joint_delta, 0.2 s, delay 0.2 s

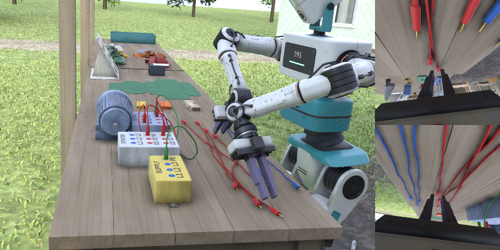R joints 99 -6 -125 88 102 -101 0, 377 -131 863, -4 -72 -70, 100 -5 0, 22. L joints 94 41 -121 89 69 -101 -32, 468 436 863, -10 71 -70, -99 -14 0, 22. Torso joints 351. Base. Camera 1062 1375 1369, -33 -90 -29, -94 32 7

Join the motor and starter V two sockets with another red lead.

R490525464531479539510500 L484519475485480542491500 T501 B500500500
